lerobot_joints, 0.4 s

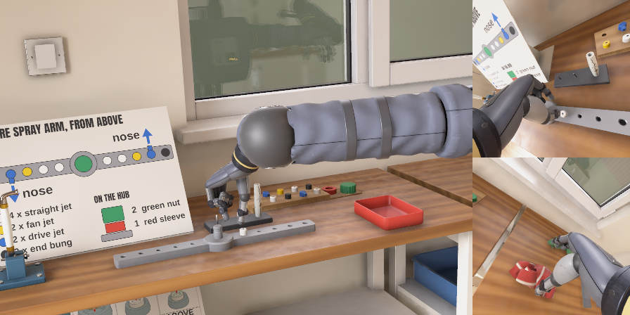R joints 88 40 -63 108 -118 98 -121, 560 -153 1050, 0 0 -100, 100 0 0, 96, tips 15 -12 123, 21 106 124, 4 106 125, -13 107 122, -28 104 102. L joints 80 85 -90 99 54 -61 66, 505 559 854, -1 -1 -100, -75 -66 1, 13, tips 15 -26 126, 15 -66 125, 6 -44 74, -10 -40 66, -22 -39 60. Torso joints 614. Base. Camera -806 761 1314, 96 -16 -24, -18 -98 -6
{"right_j1.pos": 87.7, "right_j2.pos": 40.0, "right_j3.pos": -62.8, "right_j4.pos": 107.8, "right_j5.pos": -117.9, "right_j6.pos": 98.1, "right_j7.pos": -121.5, "right_grip.pos": 100, "right_thumb_x.pos": 15.0, "right_thumb_y.pos": -12.0, "right_thumb_z.pos": 123.1, "right_index_x.pos": 21.1, "right_index_y.pos": 105.6, "right_index_z.pos": 124.2, "right_middle_x.pos": 4.0, "right_middle_y.pos": 106.3, "right_middle_z.pos": 125.3, "right_ring_x.pos": -12.5, "right_ring_y.pos": 106.7, "right_ring_z.pos": 121.6, "right_little_x.pos": -28.1, "right_little_y.pos": 104.4, "right_little_z.pos": 102.2, "left_j1.pos": 80.0, "left_j2.pos": 85.5, "left_j3.pos": -90.3, "left_j4.pos": 98.7, "left_j5.pos": 54.0, "left_j6.pos": -61.4, "left_j7.pos": 66.2, "left_grip.pos": 14, "left_thumb_x.pos": 14.7, "left_thumb_y.pos": -26.4, "left_thumb_z.pos": 125.7, "left_index_x.pos": 15.2, "left_index_y.pos": -65.8, "left_index_z.pos": 125.3, "left_middle_x.pos": 6.0, "left_middle_y.pos": -43.6, "left_middle_z.pos": 74.1, "left_ring_x.pos": -10.0, "left_ring_y.pos": -40.0, "left_ring_z.pos": 66.0, "left_little_x.pos": -21.7, "left_little_y.pos": -38.9, "left_little_z.pos": 59.7, "t1.pos": 614.4, "forward.pos": 0.0, "left.pos": 0.0, "turn_left.pos": 0.0}

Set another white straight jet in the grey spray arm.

{"right_j1.pos": 87.7, "right_j2.pos": 40.0, "right_j3.pos": -62.8, "right_j4.pos": 107.7, "right_j5.pos": -118.0, "right_j6.pos": 98.0, "right_j7.pos": -121.5, "right_grip.pos": 100, "right_thumb_x.pos": 14.9, "right_thumb_y.pos": -12.0, "right_thumb_z.pos": 123.1, "right_index_x.pos": 21.1, "right_index_y.pos": 105.6, "right_index_z.pos": 124.3, "right_middle_x.pos": 3.9, "right_middle_y.pos": 106.3, "right_middle_z.pos": 125.3, "right_ring_x.pos": -12.6, "right_ring_y.pos": 106.7, "right_ring_z.pos": 121.6, "right_little_x.pos": -28.2, "right_little_y.pos": 104.3, "right_little_z.pos": 102.2, "left_j1.pos": 82.7, "left_j2.pos": 79.5, "left_j3.pos": -85.3, "left_j4.pos": 104.6, "left_j5.pos": 53.0, "left_j6.pos": -74.3, "left_j7.pos": 71.3, "left_grip.pos": 13, "left_thumb_x.pos": 14.7, "left_thumb_y.pos": -27.5, "left_thumb_z.pos": 124.7, "left_index_x.pos": 14.9, "left_index_y.pos": -66.1, "left_index_z.pos": 125.2, "left_middle_x.pos": 5.7, "left_middle_y.pos": -43.0, "left_middle_z.pos": 73.4, "left_ring_x.pos": -10.0, "left_ring_y.pos": -40.4, "left_ring_z.pos": 65.6, "left_little_x.pos": -21.3, "left_little_y.pos": -39.4, "left_little_z.pos": 59.4, "t1.pos": 615.2, "forward.pos": -0.1, "left.pos": 0.0, "turn_left.pos": 0.0}
